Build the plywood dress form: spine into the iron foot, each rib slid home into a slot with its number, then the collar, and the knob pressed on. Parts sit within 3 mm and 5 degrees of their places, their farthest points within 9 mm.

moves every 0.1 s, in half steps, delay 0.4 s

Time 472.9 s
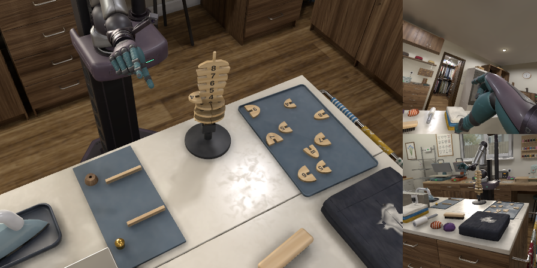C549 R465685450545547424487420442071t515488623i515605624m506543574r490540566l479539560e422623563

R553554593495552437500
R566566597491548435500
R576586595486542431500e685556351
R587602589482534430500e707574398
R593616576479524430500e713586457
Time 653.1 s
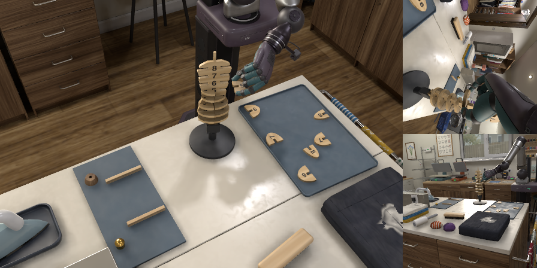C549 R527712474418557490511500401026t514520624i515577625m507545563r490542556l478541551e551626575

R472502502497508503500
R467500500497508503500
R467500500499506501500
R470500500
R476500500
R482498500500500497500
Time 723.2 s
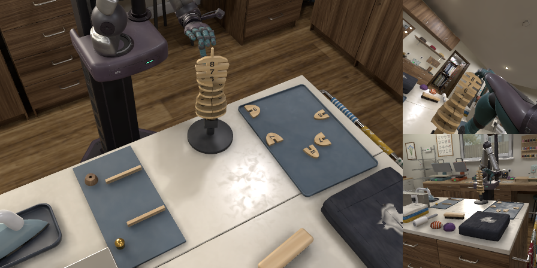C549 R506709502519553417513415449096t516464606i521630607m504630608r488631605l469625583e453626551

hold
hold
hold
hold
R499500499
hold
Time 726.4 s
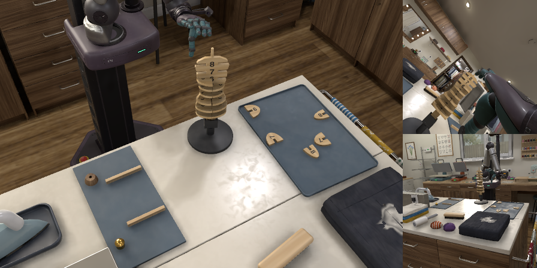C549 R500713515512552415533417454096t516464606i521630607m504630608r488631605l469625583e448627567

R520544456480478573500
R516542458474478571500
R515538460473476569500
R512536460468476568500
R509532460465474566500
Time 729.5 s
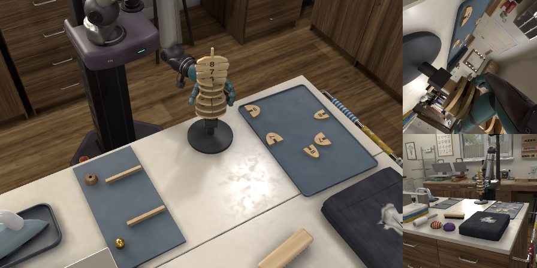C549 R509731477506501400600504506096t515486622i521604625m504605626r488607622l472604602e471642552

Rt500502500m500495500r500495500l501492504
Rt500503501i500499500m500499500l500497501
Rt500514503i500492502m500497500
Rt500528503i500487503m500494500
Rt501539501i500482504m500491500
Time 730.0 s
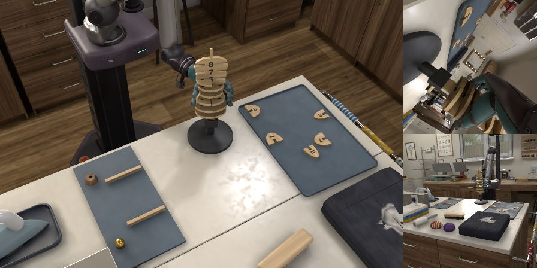C549 R509731477506501400600505506092t515493624i521604625m504597625r488595622l472598606e471642552

hold
Rt502538500i500481504m500492500r500499500l500503499
R497500497500494500500i500482503
R494500495500488500500
R493500493500484500500
R490500491500482500500
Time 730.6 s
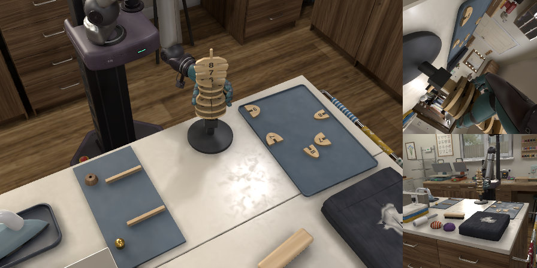C549 R508731477506501400600505506086t515496625i521601626m504594625r488595622l473593608e471642552

R491500486500482500500
R489500485500482500500
R491500484501482501500
R488500484501480501500t504535500m501491499
R489502482500480503500
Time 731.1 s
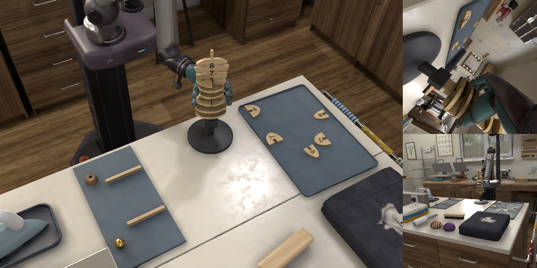C549 R508731477512501401599505512086t514497625i521601626m503593626r488594622l473596607e471642550

R488502484500480500500
R488502481499480501500
R486502482500480500500t506534500i499481503m501490499
R486504480499480501500
R488504481501482501500
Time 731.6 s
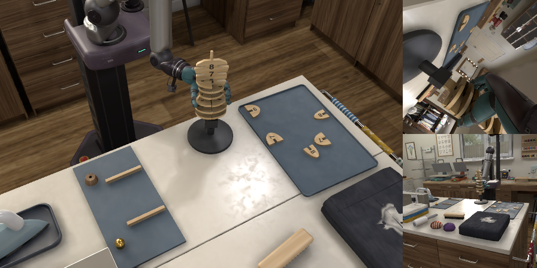C549 R508731476524501403597504524085t513498625i521601626m503594626r488594622l473596607e470642546

R489504482500482503500i501479504m500492500
R488504484501484501500
R488504484499484501500t505527500
R489504485500484500500t505525499i501476504m500490499
R491504486499482501500
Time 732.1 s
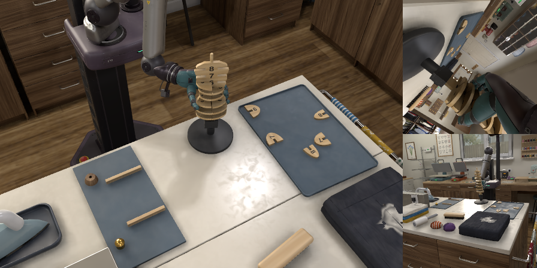C549 R507731475537500407593504537079t513502626i519601625m504592625r488594622l473596607e469643541

R492506488500484503500i501475504m500496500
R495506490500492503500t505519499i501473504m500501501
R498506493501500501500t504515498i501479503m500498500r500498500l500498501
Rt501504500i501493502m500498500r500499500l500499500
R498504493500506500500t500496501i500501500m500501500r500501500l500501499
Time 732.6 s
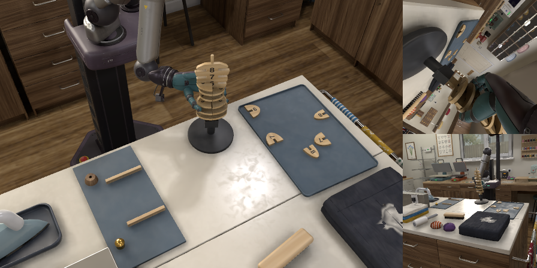C549 R507731474547501412588504547068t514511626i519603625m504585625r488595622l473596607e469644537

Rt499494501i500502499m500504500r500503500l500505498
Rt500493501i500504498m500506500r500504500
Rt500480497i502514492m501524498r500512498l500510495
Rt501479495i503515490m501524497r500512498l500507496
Rt501483495i503511491m501523496r500511498
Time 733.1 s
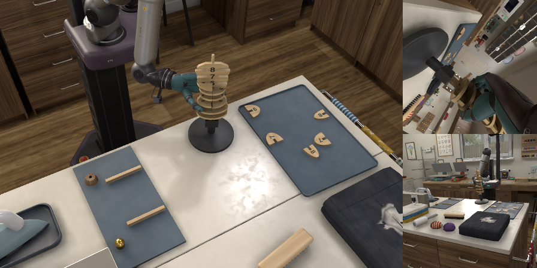C549 R506731473550501414586505550066t514513626i519605624m503584625r488596621l473593608e468645536

Rt501491497i501501499m501512497r500506499l499504498
Rt500495499i500494505m500500501r500501500
R497498503i500491507m500492502r500497501
Ri500490507l499504497
Ri500490505m500495501
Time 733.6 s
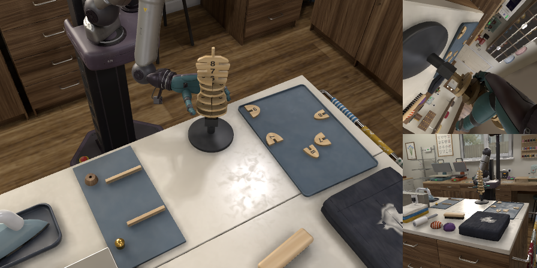C549 R506731472549501413587505549096t515490623i521621614m504614622r487611619l473601604e469645536

Ri500490505l499503498
Ri500489504l499504497
R490498502i500489504
R486498509i500489504
R477498522i500490503
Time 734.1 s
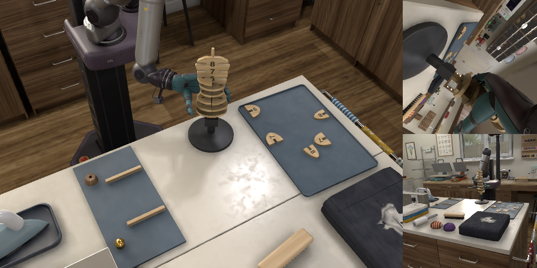C549 R507731473549501413587505549096t515485622i521615620m504611623r487611620l472605601e469645536

R469498537i500490503
R464498549i500490503
R463498553i500491503
R470498546
R476498535i500498500
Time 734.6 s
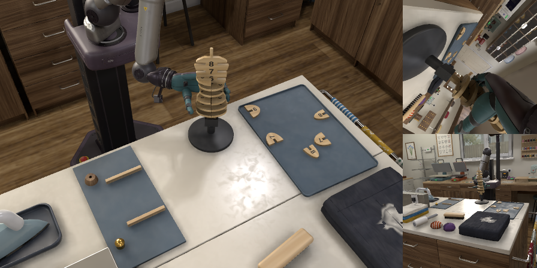C549 R506731474549501413587505549096t515485622i521611621m504610623r487611620l472606601e468645537

R486498522i500506498
Ri500508498
R495500506
hold
hold
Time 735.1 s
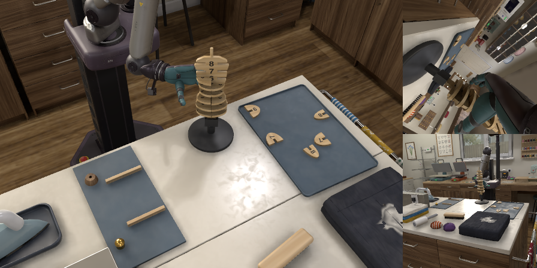C549 R500731483549501413587505549096t515485622i521601625m504610623r487611620l472606601e467643538

hold
R492498509
R485496519t500506502i500494502m500495502r500493502l500494504
R479488529503500500500t500512503i500488503m500489502r500487502l500489506
R478476534507500498500m500489501l500490505
R483448528521502497500i500490501m500487500r500488500
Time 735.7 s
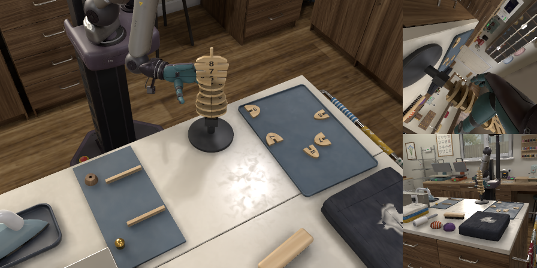C549 R500731484549501413587505549096t515485622i521609623m504610623r487611620l472606601e467643539

R493420520535506494500i500495500m500490500r500496500l500497501
R507404517550514489500t500504500i500496500m500494501r500496500
R515400516559522483500i500496500m500497501r500496500
R525412520564528477500t500504500m500499500
R531426522566534471500t500504500
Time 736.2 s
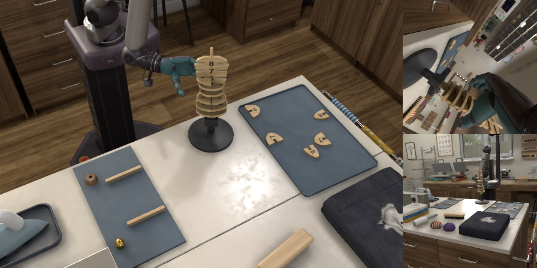C549 R497727489548506413587502548083t515497625i521594626m504594625r488594622l473592608e463639542

R537444525566538468500t500501500i500501500
R540460528565540464500t500507501i500496500m500497500
R540474530560542460500t500502500i500499500m499500500
R539484532556544459500t500508500i500496500m500498500
R539492532553546456500t500498499i500502500m500501500
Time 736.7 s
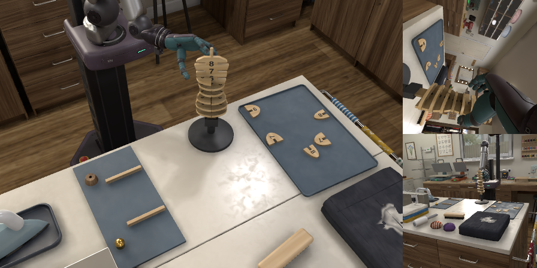C549 R501712492537534413592474529072t515502625i521590626m504590625r488590622l473589609e430623561

R537500531549548455500i500502500
R534508528546548452500
R533514527543550450500t500499500
R531520525538550448500
R530524527535552446500e587516514
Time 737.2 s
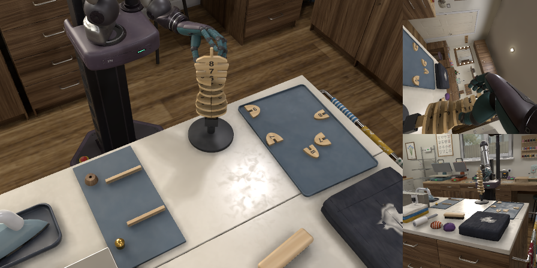C549 R508708498526557422584446488067t515507625i521588626m504588625r488590622l473589609e422622565

R527530527531552445500
R524532527529552443500
R521536524525552442500
R520538523521552441500
R518542522517554440500
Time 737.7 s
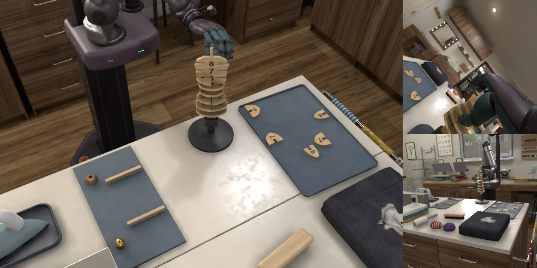C549 R515711503524569431552431449070t515504624i521589626m504589625r488590622l473589609e433623565

R517544520514554440500
R514548518509554439500
R512550516507554439500
R508552515502554438500
R505554512499554438500
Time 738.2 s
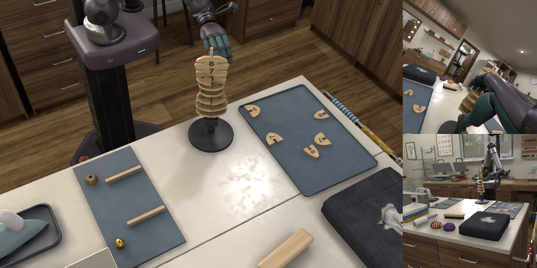C549 R520718508528569433502430429070t515505624i521589626m504589625r488590622l473589609e452629568

R500556508495554439500e586572518
R499556504492554440500e580574515
R494556497490554440500e576576511
R490558493487554440500
R484558485484554443500
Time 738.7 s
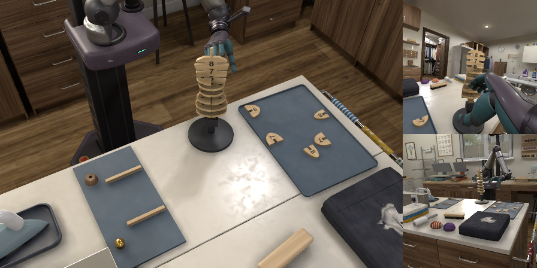C549 R523728511529559425450442435070t515505624i521589626m504589625r488590622l473589609e470640571

R476558479481556443500
R467556465480556444500
R458554454479554446500
R452546443480548453500
R450536439482540460500
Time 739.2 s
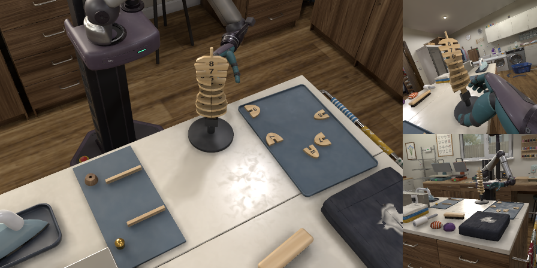C549 R521738509520542412413466464070t515505624i521589626m504589625r488590622l473589609e485654573

R457526443487528472500
R468516455492518482500
R480508471
hold
hold
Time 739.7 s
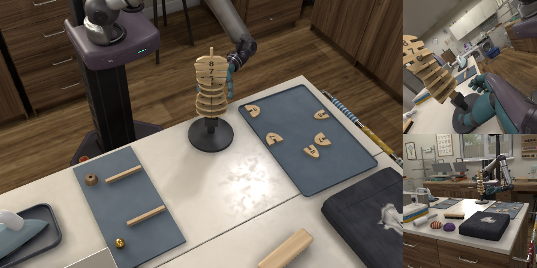C549 R513747499500526404400494498070t515505624i521589626m504589625r488590622l473589609e493666567

hold
hold
R498500490t500504500i500496500m500496500r500496500l499499500
R497504479
R497508462t500501500i500501500m500499500
R496510451t500509500i500497500m500498500
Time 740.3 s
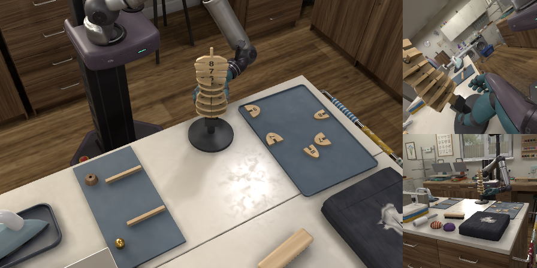C549 R510749495496524403400500504070t515505624i521589626m504589625r488590622l473589609e494667563

R495512442t500501500i500501500m500499500e509518478
R494512441t500507500i500496500m500497500
R494512446t500497500i500499500m500501500
R495508458m500501500
R497506473i500501500
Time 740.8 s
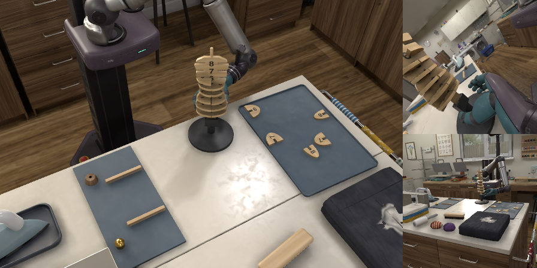C549 R510750489496524403400500504059t515511625i521586626m504585625r488586622l473584610e494669561

Rt500498500
hold
Rt500506500i500495500m500494500r500494500l500501499
Rt500511500i500489500m500488500r500488500l500494499
R497498500t500511500i500489500m500488500r500488500
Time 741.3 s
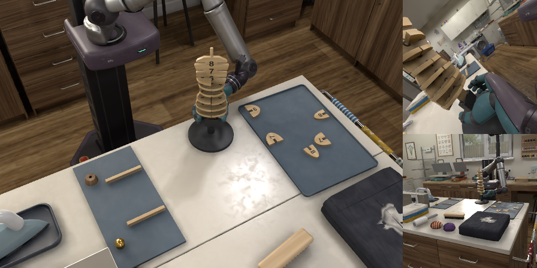C549 R509752480496524403400500504061t515509625i521585626m504585625r488586622l473584610e496672557

Rt500510500i500488500m500488500r500488500l499496498
Rt500510500i500488500m500497500r500488500l499494499
Rt500505499i500496499m500498499r500496500l500492500
Rt502522493i500489496m500494497r500497499
Rt504537486i499480493m500489496r500501499
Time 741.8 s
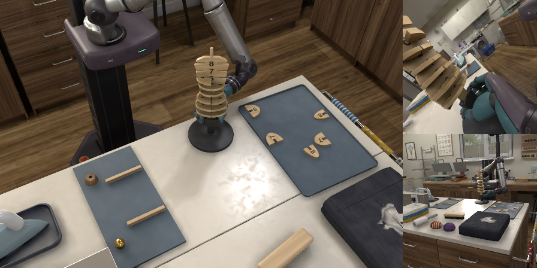C549 R509752480496524403400500504040t515519625i521575626m504574626r488574622l473578610e496672556

Rt504537486i499479494m500488496r501497499
Rt503532489i499480495r501496499
Rt503533488i499479494
hold
Rt503534487
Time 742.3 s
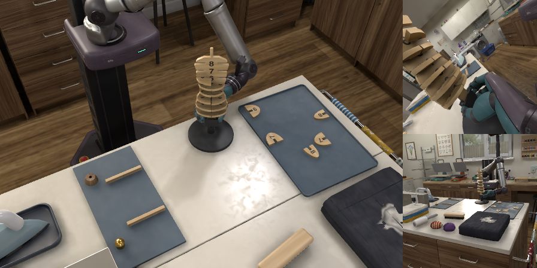C549 R509752480496524403400500504036t515522624i521573625m504574625r487568622l473570610e496672556

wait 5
R497496503
hold
hold
R496494502500498497500
R496490502500498494500
R496488502t504538485i500476493m501487496
R496484502501500493500
R497482503500500494500i500477493
R497480503498500493500
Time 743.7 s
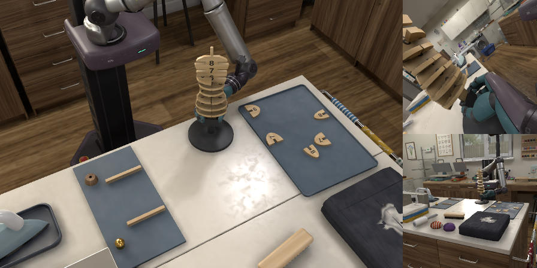C549 R509752480496524403400500504036t515523624i520573625m504574625r487567621l473570610e496672556

R497482503498500496500
R496484502m500487496r501495499
hold
hold
hold
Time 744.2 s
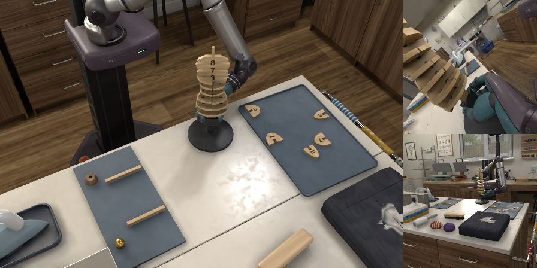C549 R510751480498525403400505503036t511523624i521573625m504574625r486568622l473570610e495669557

R497490500500498500500
R494490497500494500500
R493490493500490500500
R490484491499486501500
R489484485499482501500
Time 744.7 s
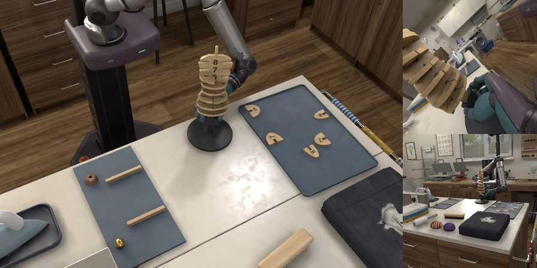C549 R509751480498524403400506503036t509523623i521572625m503575626r486569622l473570610e494669557

R486486482499478501500
R486488480500476500500
R483492480500474500500
R485492478501474501500
R485490478500472500500
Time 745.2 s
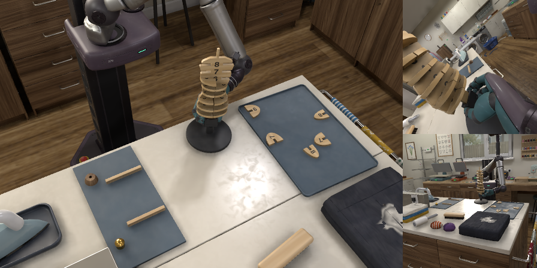C549 R509750478506524403400505495036t508523623i521572625m503575626r486569622l473570610e493667557

R483490477499474501500
R485490478499474501500
R486490480499476501500e495494512
R486490482500478500500
R488492486500484500500
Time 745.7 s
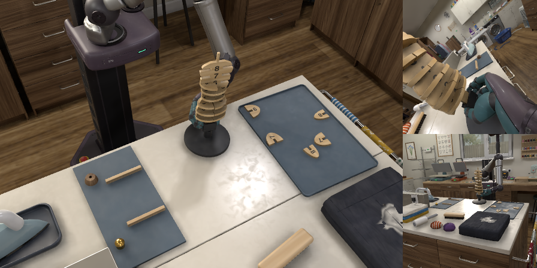C549 R507750473523524406403506478036t507523623i521572625m503575626r486569622l473570610e491663558

R490492491500488500500
R493494496500494503500
R494496500499496504500
R496500502497498506500
R496502502496500507500
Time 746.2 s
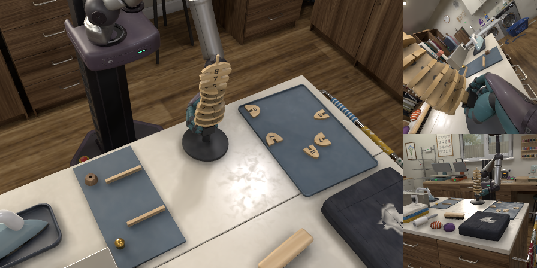C549 R506750469536524410407506464035t507523623i521572625m503575626r485569622l473570610e490661560

R497504500
R500502500497500506500r502497499
R500502500
R500500500499500504500
R501500501t507536486
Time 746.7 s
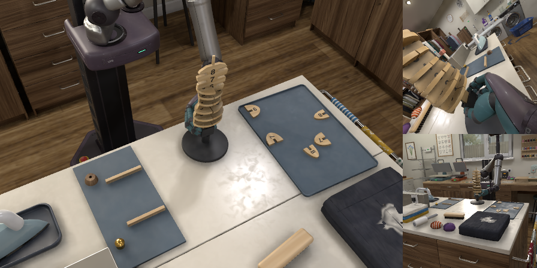C549 R505750469538524411408503462036t509523624i521573625m503575626r486569622l473570610e490662560

hold
hold
R497492503500500500500
Rt505536486r502496499
hold
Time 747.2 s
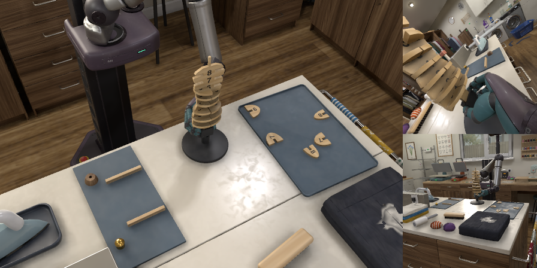C549 R505751469537524410407501462036t511524623i521574625m503575626r486569622l473570610e491664560

hold
R496494502
R496492502
hold
Rt505536486r502497499
R497492503
R497498500500500500500t503528491i500482496m501489497
Rt501510498i500494499m500496499r501499500
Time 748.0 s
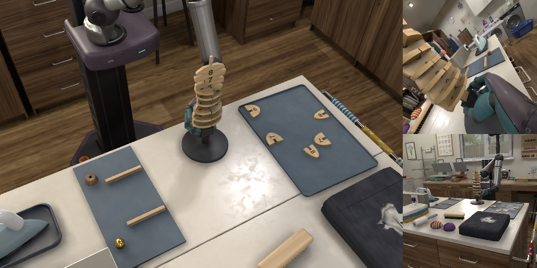C549 R505751469537524410407501462036t510524623i521574625m503575626r486569622l473570610e491663560

Rt500499500i500501500m500501500r500501500l500501500
Rt500497500i500503500m500503500r500503500l500504500
R500496503t500495500i500503500m500504500r501505499l500506500
Rt503483500i500512499m501512499r502513499l500516500
Rt504486501i500513500m501512499r502514499
Rt504492500m501507499r503515499l500509499
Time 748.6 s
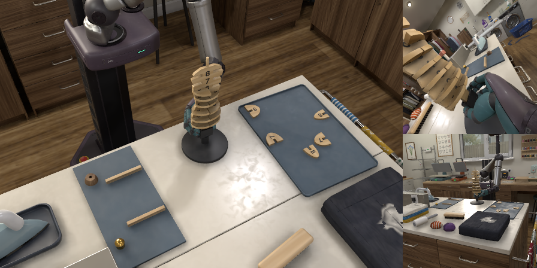C549 R505751469537524410407502462038t510523623i521576625m503577626r485570623l473570610e491663560

Rt503496501i500501500m500499500r505512498l500504499
R496504507500500503500i500496500r502503500
R494506516500500503500t501499500r500498501
R488500532m500499500r499496501
R480492546
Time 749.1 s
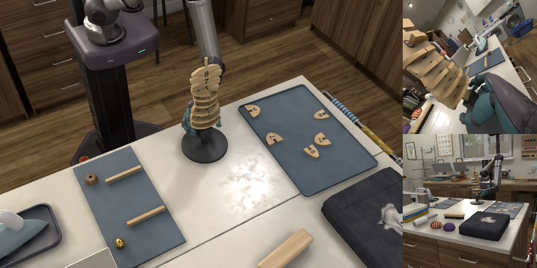C549 R505750469537523410407502462068t513508624i521591626m504591625r486586621l472587610e491663560

R476486557
R473484560
R477486552
R481488539500500500500
R487490523
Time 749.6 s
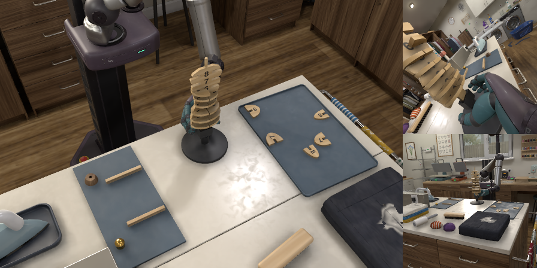C549 R504751472537524410407500462066t515507624i521587625m504588625r488588622l472589609e491662562

hold
hold
R497498503
hold
hold
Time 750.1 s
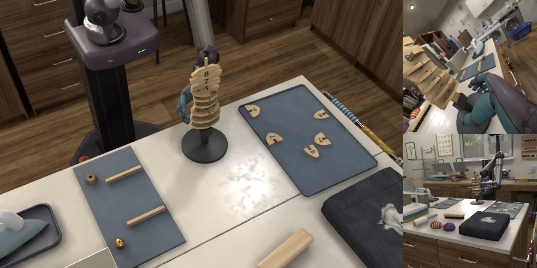C549 R500749481537524410407500462066t515507624i521587625m504588625r488588622l472589609e488658566

R503498508502498504500t500488500i500512500m500511500r500511500l500510496
R511498518503496511500t500481499i500516499m500519500r500518500l500515493
R524496533510492522500l500511495
R535494545513488533500i500507499l500506497
R547492553518484549500r500502500
R554490557522480560500
R557488554525478568500e476472508
